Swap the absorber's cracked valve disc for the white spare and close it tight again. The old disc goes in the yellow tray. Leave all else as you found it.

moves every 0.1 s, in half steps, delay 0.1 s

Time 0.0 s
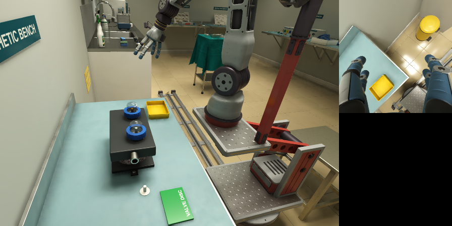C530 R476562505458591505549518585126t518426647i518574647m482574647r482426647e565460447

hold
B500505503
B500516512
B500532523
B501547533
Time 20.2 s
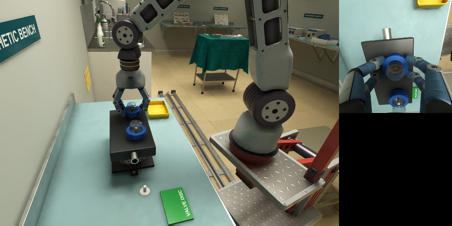C530 R476583393500600500597500525043t518470646i518529646m482529646r482470646e553466390

R500498500500388500500
R500498500500384500500r500523493
R500498500500384500500
R500498500501384498500
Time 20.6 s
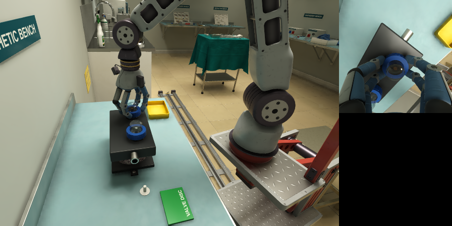C530 R476583393500600500552500586042t519471646i518528646m482529646r482471646e553466390

R500498500501384498500
R500498500500384500500
R500498500500384500500
R500498500501384498500
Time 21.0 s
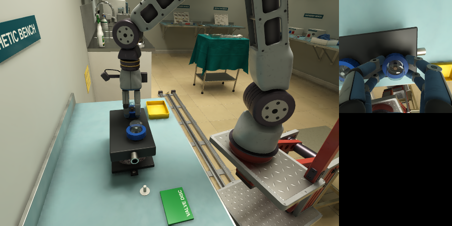C530 R476583393499600500472500596042t519471646i518528646m482529646r482471646e553466390

R501498498501384498500
R501498498500384500500
R500498500500384500500
R500498500501384498500
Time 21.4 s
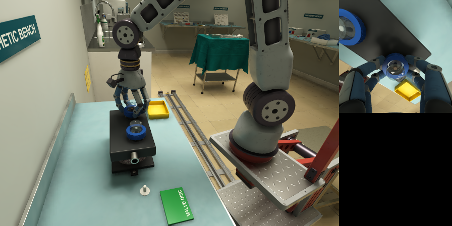C530 R475583393500600500410500544042t519471646i518529646m482529646r482471646e553466390

R500498500501384498500
R500498500500384500500
R500498500500384500500
R500498500500384500500
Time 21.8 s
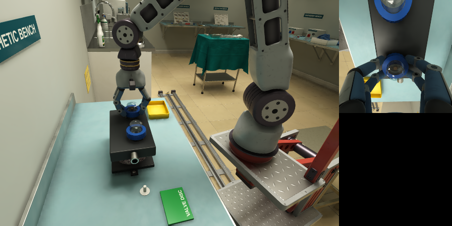C530 R475583392500600500407500463042t519471646i518528646m482529646r482471646e553466390

R500498500501384498500
R500498500500384500500
R500498500500384500500
R500498500500384500500
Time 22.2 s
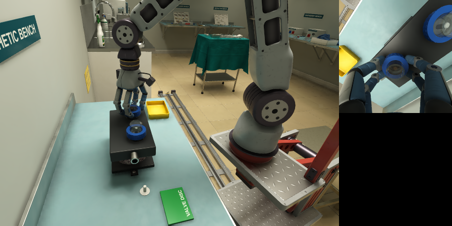C530 R475583392500600499464499407042t519471646i518529646m482529646r482471646e553466390

R500498500502384501500
R500498500502384501500
R500498500500384500500
R500498500501384498500t500511497i500483495m500482495r500518495
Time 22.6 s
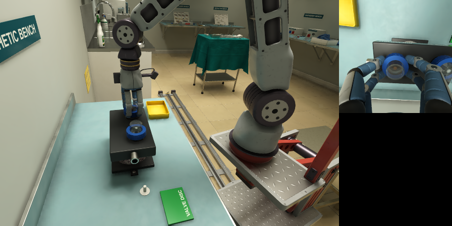C530 R476583392500600500545500411042t519471646i518528646m482529646r482471646e553466390

R500498500500384500500t500504499i500494499m500494499r500506499
R500498500500392500500t500499500i500501500m500501500r500499500
R500498500500430500500
R500500500502470501500
